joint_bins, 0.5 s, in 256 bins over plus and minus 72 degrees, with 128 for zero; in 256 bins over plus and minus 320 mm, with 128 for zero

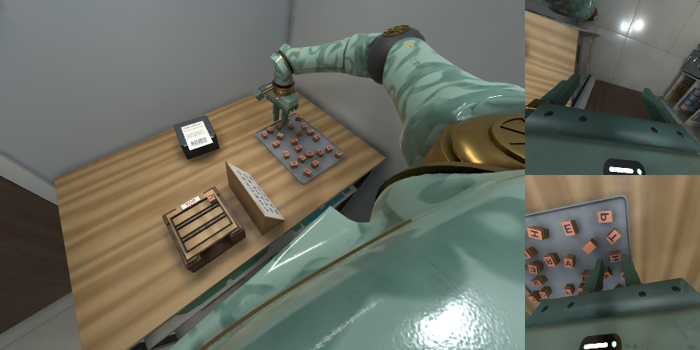R joints 88 55 -105 63 -106 79 -104, 536 -473 51, 0 0 -100, 100 -2 0, 31. L joints 23 128 -16 115 153 -92 38, 335 462 347, 0 0 -100, 0 100 0, 110. Torso joints 315. Base. Head -40 56. Camera 130 -46 558, 43 -36 -83, -65 -76 0

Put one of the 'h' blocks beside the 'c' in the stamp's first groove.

127 125 128 123 129 128 126 71 128 128 128 128 128 128 128 255 128 128 128 128 128 128
